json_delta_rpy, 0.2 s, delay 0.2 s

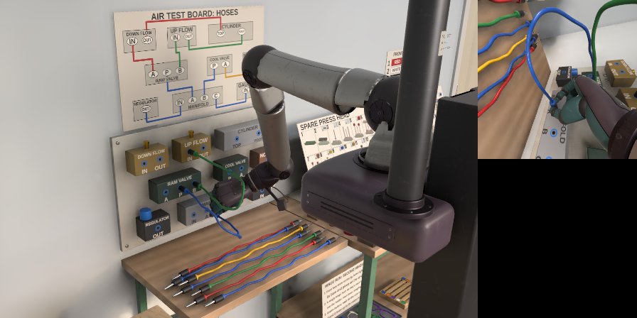R 612 -6 953, 66 11 -75, 0 99 14, 3, tips 15 34 124, 16 59 126, 7 45 62, -10 43 56, -22 42 51. Base. Camera -405 790 1604, 71 -61 -35, -66 -75 0

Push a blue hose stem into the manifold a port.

{"arm": {"position": {"x": 5.1, "y": -0.3, "z": 1.0}, "grip": 0.00, "thumb": {"thumb_x": 0.2, "thumb_y": 1.2, "thumb_z": -0.8}, "index": {"index_x": 0.2, "index_y": -1.2, "index_z": -1.0}}}
